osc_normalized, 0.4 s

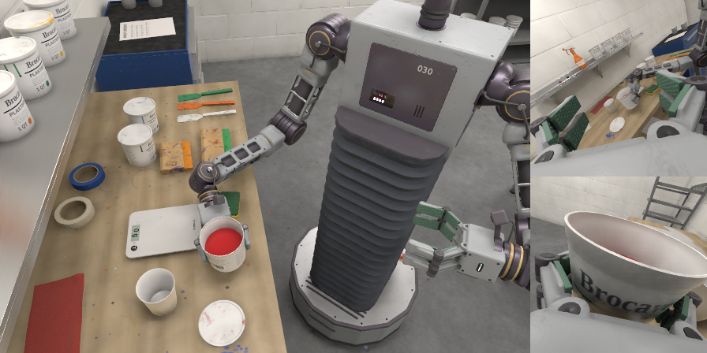R 612 -193 96, 53 79 -31, 81 -58 -9, 104. L 486 181 364, 16 -98 -7, -97 -14 -22, 112. Camera 976 205 933, -56 -42 -72, -59 80 0

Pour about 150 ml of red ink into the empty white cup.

[0.205, -0.173, 0.090, -0.080, 0.217, -0.390, -0.78, 0.000, 0.000, 0.000, 0.000, 0.000, 0.000, -1.00]
